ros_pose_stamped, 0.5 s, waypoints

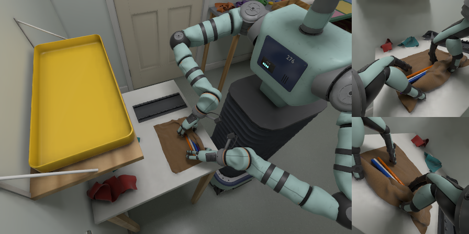R 434 -19 17, -7 0 -100, 100 0 -7, 40, tips 13 14 105, 18 66 105, 4 67 106. L 439 79 16, -1 -62 -78, -99 14 -9, 70, tips 13 1 106, 18 -80 107, 3 -83 105. Base. Camera 676 337 709, -26 -53 -80, -91 40 3
right_pose: {position: {x: 0.4341, y: -0.0187, z: 0.0166}, orientation: {x: -0.705, y: -0.708, z: 0.024, w: 0.025}}
right_gripper: {position: 0.0402}
right_thumb: {thumb_x: 0.0127, thumb_y: 0.0136, thumb_z: 0.1046}
right_index: {index_x: 0.0177, index_y: 0.0658, index_z: 0.1053}
right_middle: {middle_x: 0.0036, middle_y: 0.0670, middle_z: 0.1056}
left_pose: {position: {x: 0.4388, y: 0.0786, z: 0.0157}, orientation: {x: 0.609, y: -0.721, z: 0.248, w: 0.218}}
left_gripper: {position: 0.0704}
left_thumb: {thumb_x: 0.0130, thumb_y: 0.0013, thumb_z: 0.1056}
left_index: {index_x: 0.0177, index_y: -0.0801, index_z: 0.1069}
left_middle: {middle_x: 0.0032, middle_y: -0.0833, middle_z: 0.1054}
base: {forward: 0.0000, left: 0.0000, turn_left: 0.000}

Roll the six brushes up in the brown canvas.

right_pose: {position: {x: 0.4354, y: -0.0192, z: 0.0163}, orientation: {x: -0.705, y: -0.708, z: 0.026, w: 0.025}}
right_gripper: {position: 0.0383}
right_thumb: {thumb_x: 0.0127, thumb_y: 0.0135, thumb_z: 0.1046}
right_index: {index_x: 0.0177, index_y: 0.0635, index_z: 0.1053}
right_middle: {middle_x: 0.0036, middle_y: 0.0656, middle_z: 0.1055}
left_pose: {position: {x: 0.4397, y: 0.0782, z: 0.0151}, orientation: {x: 0.609, y: -0.721, z: 0.248, w: 0.218}}
left_gripper: {position: 0.0699}
left_thumb: {thumb_x: 0.0126, thumb_y: 0.0007, thumb_z: 0.1056}
left_index: {index_x: 0.0181, index_y: -0.0839, index_z: 0.1057}
left_middle: {middle_x: 0.0032, middle_y: -0.0830, middle_z: 0.1054}
base: {forward: -0.0001, left: 0.0000, turn_left: 0.000}
